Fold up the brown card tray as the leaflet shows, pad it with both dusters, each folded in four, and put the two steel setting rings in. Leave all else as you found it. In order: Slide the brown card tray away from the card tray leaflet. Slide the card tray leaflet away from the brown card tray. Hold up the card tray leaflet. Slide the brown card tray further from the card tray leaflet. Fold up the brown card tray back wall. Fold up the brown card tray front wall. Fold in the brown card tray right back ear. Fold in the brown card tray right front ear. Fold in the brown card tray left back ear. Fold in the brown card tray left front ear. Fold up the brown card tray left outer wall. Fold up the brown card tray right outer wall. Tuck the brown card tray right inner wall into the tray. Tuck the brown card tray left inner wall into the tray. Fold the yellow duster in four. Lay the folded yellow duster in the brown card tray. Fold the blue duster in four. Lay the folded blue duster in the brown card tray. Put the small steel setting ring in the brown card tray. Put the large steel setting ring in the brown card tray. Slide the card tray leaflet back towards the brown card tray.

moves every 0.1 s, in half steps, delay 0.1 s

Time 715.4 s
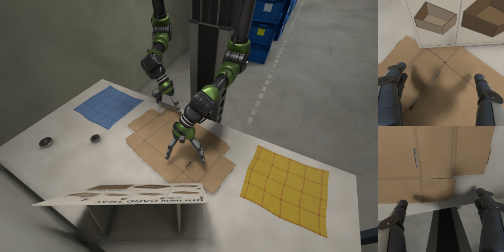C549 R470661421502600500421502561126t500424646i512574647m488574647e462603518 L493658338501588452401508513127t500576646i512426646m488426647e554606437

hold
hold
hold
hold
hold
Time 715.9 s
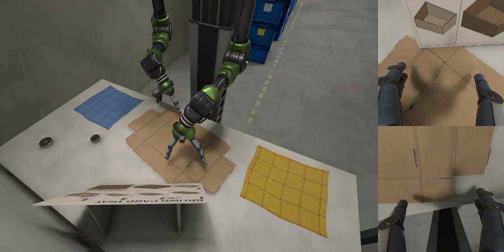C549 R470661421502600500421502561126t500424646i512574647m488574647e462603518 L493658338501588452401508513127t500576646i512426646m488426647e554606437

hold
hold
hold
hold
hold
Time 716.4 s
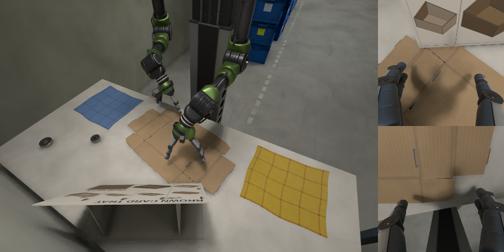C549 R470661421502600500421502561126t500424646i512574647m488574647e462603518 L493658338501588452401508513127t500576646i512426646m488426647e554606437

hold
hold
hold
hold
hold
